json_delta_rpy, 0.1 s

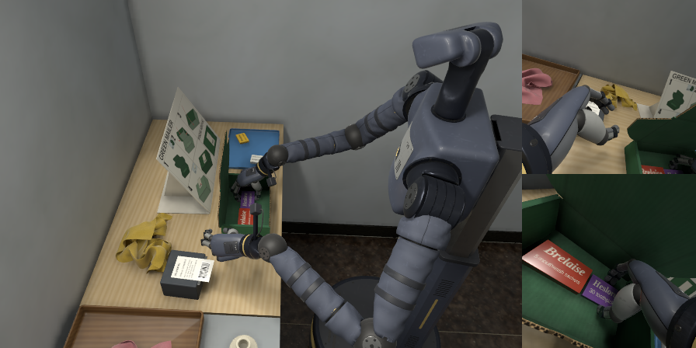R 583 -93 825, 0 0 -100, 98 21 0, 51, tips 14 13 124, 24 79 126, 6 79 126, -10 43 56, -22 42 51. L 584 212 996, 42 -69 -59, -85 -52 0, 30, tips 15 -25 124, 23 -69 125, 7 -69 125, -10 -41 66, -21 -39 59. Base. Camera 296 906 1949, 17 -70 -69, -97 -24 1

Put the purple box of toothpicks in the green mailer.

{"right": {"position": {"x": 0.1, "y": -0.8, "z": 16.5}, "grip": 0.70, "thumb": {"thumb_x": 0.0, "thumb_y": -2.6, "thumb_z": 0.0}, "index": {"index_x": 0.0, "index_y": 3.1, "index_z": 0.0}, "middle": {"middle_x": 0.0, "middle_y": 4.1, "middle_z": 0.0}, "ring": {"ring_x": 0.0, "ring_y": -2.0, "ring_z": 1.0}, "little": {"little_x": 0.5, "little_y": -1.6, "little_z": 4.7}}}
